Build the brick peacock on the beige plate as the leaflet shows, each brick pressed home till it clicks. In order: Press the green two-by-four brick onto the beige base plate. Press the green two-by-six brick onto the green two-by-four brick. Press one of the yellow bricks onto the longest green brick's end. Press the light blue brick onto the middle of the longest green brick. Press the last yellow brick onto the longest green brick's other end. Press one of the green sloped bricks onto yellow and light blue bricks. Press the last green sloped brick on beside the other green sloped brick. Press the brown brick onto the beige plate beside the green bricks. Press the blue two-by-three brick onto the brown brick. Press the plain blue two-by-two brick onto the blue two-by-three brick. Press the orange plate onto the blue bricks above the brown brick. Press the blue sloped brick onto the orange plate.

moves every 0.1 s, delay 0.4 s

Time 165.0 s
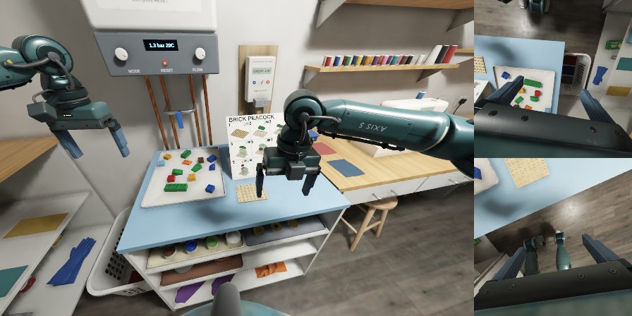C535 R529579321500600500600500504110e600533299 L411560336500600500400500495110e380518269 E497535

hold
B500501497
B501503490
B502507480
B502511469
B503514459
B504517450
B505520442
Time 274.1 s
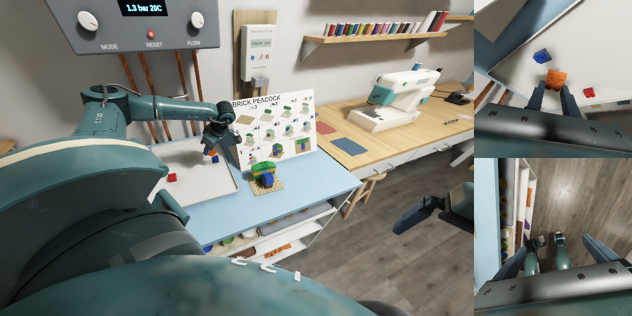C542 R587577273500600500573500431110e621530206 L470609380461590521452500412031e424542340 E543542

L548496477499519500500e532495510
L548497477500519500500
L547498477500519500500
L547499477500519499500
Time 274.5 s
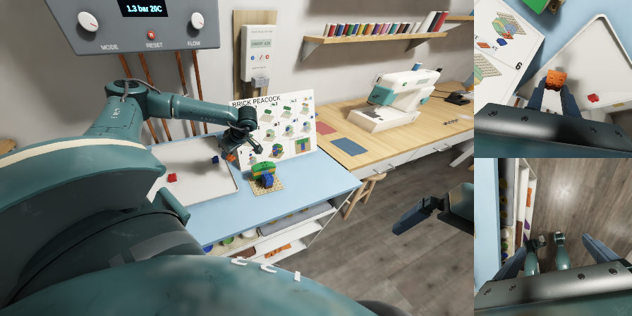C542 R587577273500600500573500431110e621530206 L491607370469590531430500429031e434540345 E543542

L547500478500519499500
L544502479500518500500
L533508484500511500500
L520513490500505500500
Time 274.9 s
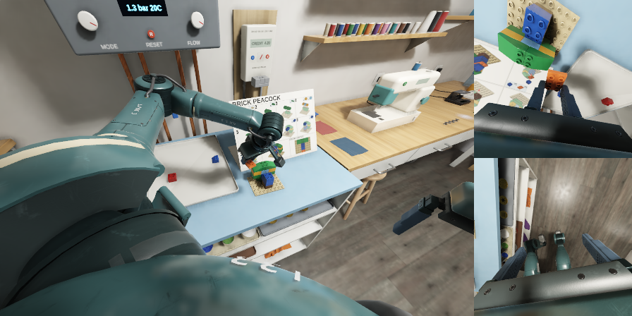C542 R587577273500600500573500431110e621530206 L512605361478590539413500451031e449539349 E543542

L509513496
L503510498
L500506500
hold
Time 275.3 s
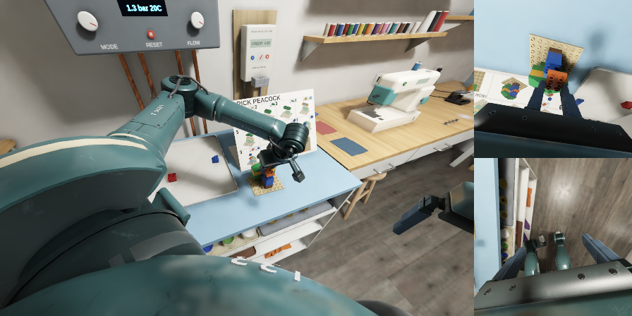C542 R587577273500600500573500431110e620530206 L528607353487590542405500470031e464540350 E543542

hold
hold
hold
hold
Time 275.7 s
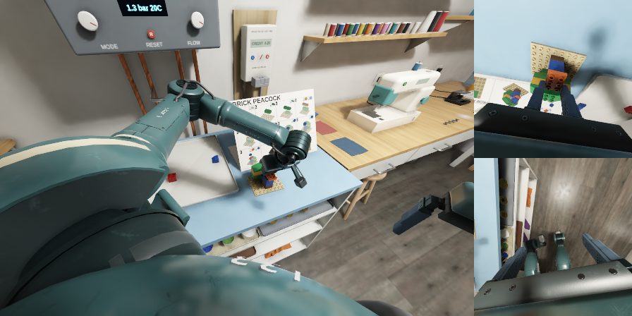C542 R587577273500600500573500431110e621530206 L529611352487590543404500471031e467542349 E543542

hold
L501501500
L501503500
L501504500
L500504500
L500503500
L500504501
L500507501
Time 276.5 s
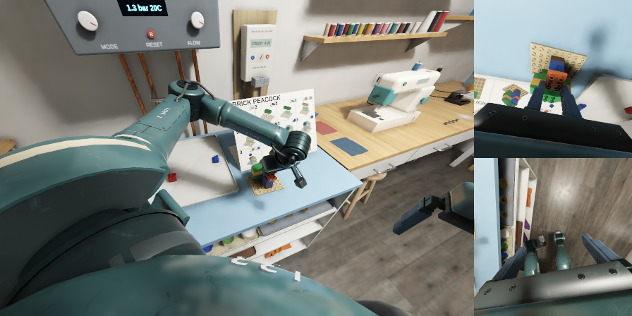C542 R587577273500600500573500431110e621530206 L529612352487590542404500471031e467542349 E543542

L499511501
L499512501
L499510501499500500500
L499506500
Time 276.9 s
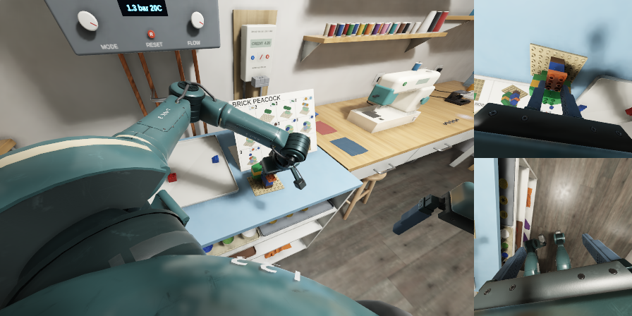C542 R587577273500600500573500431110e621530206 L529613352487590543404500471031e468543350 E543542

L500502500
L500501499
hold
hold
hold
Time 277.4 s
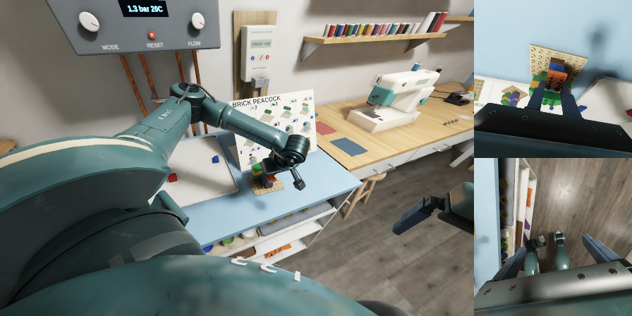C542 R587577273500600501573500431110e621531206 L530614353487589543404500471031e468543350 E543542

L500501500499500500515
hold
hold
hold
L499494499
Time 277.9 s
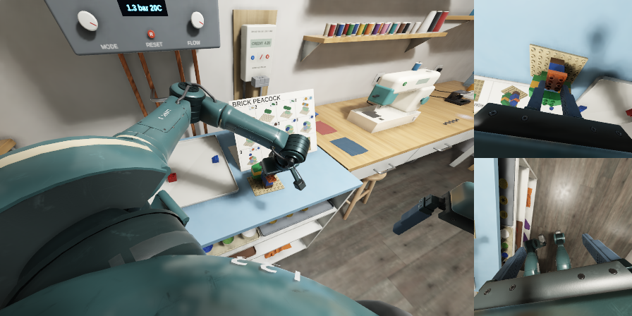C542 R587577273500600500573500431110e621530206 L529614352487589543404500471031e468543349 E543542

L498484497
L491475499498495499500
L479472504494486498500
L469476511491478496500
